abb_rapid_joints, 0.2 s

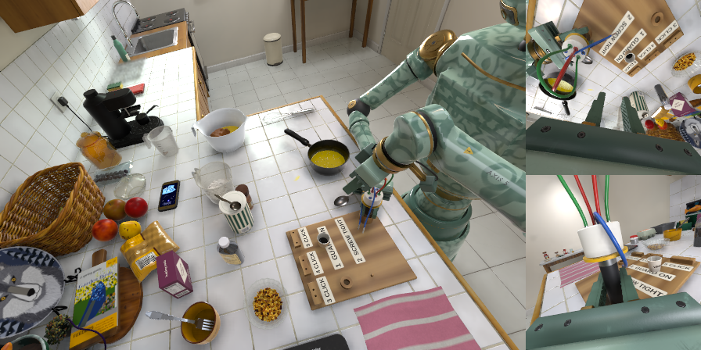R joints 51 21 -82 103 -36 -28 -84, 467 127 75, 57 82 0, 82 -57 0, 23. L joints 105 40 -77 96 125 -100 26, 544 139 259, 29 -31 -91, 88 47 12, 29. Torso joints 341. Base. Camera 761 453 736, -3 -66 -75, -96 22 -16
T_ROB_R: MoveAbsJ [50.7,20.5,-82.2,103.1,-36.2,-28.2,-83.5], vmax, fine, tool0;
T_ROB_R: g_MoveTo 22.6;
T_ROB_L: MoveAbsJ [105.1,39.8,-76.5,96.2,124.7,-100.4,25.5], vmax, fine, tool0;
T_ROB_L: g_MoveTo 29.1;
Set_torso [341.3];
Set_base [0.0,0.0,0.0];

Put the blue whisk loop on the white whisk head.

T_ROB_R: MoveAbsJ [50.7,20.5,-82.3,103.2,-36.0,-28.2,-83.6], vmax, fine, tool0;
T_ROB_R: g_MoveTo 0.0;
T_ROB_L: MoveAbsJ [110.5,31.1,-80.2,95.7,124.4,-108.2,24.4], vmax, fine, tool0;
T_ROB_L: g_MoveTo 24.6;
Set_base [0.1,-0.1,0.0];
